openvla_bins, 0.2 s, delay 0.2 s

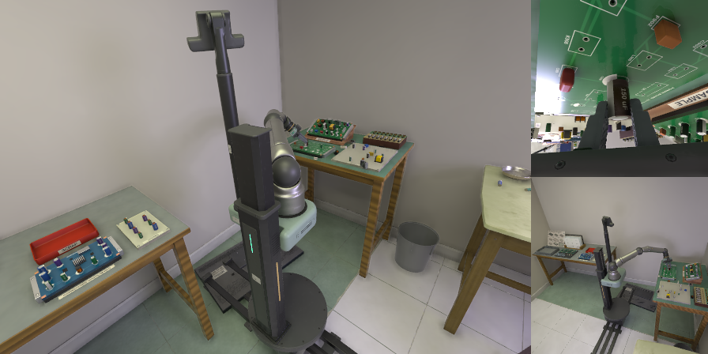R 267 -243 1586, 76 62 19, 17 -48 86, 23. Base. Camera 607, -8 -88 -47

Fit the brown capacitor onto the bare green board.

128 130 129 128 128 128 0 128 128 128
